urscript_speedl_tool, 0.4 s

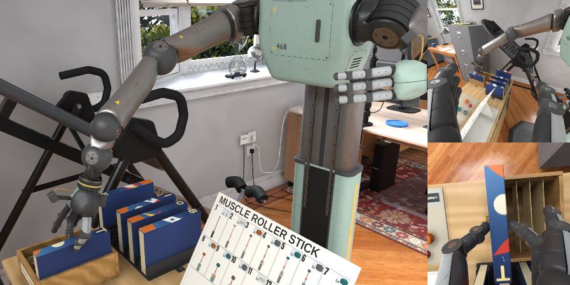R -365 598 943, -29 93 -21, -62 -2 78, 27, tips 0 -23 144, 23 79 145, 0 22 147, -23 85 143. L 287 167 867, -87 16 47, 48 5 88, 126, tips 0 76 145, 23 -74 147, 0 -74 147, -23 -74 147. Base. Camera 1485, 0 33 95, 100 0 0

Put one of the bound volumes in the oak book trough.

speedl(in_tool([0.001, 0.000, 0.002, 0.00, 0.00, 0.00]), a=5) # right
rq_move(190) # right
set_thumb([0.000, -0.008, 0.001]) # right
set_index([0.000, 0.011, -0.008]) # right
set_middle([0.000, 0.010, 0.001]) # right
set_ring([0.000, 0.007, -0.003]) # right
speedl(in_tool([0.000, -0.001, 0.000, 0.00, 0.00, 0.00]), a=5) # left
rq_move(0) # left
set_thumb([0.000, 0.000, 0.000]) # left
set_index([0.000, 0.000, 0.000]) # left
set_middle([0.000, 0.000, 0.000]) # left
set_ring([0.000, 0.000, 0.000]) # left
set_base([0.000, 0.000, 0.000])
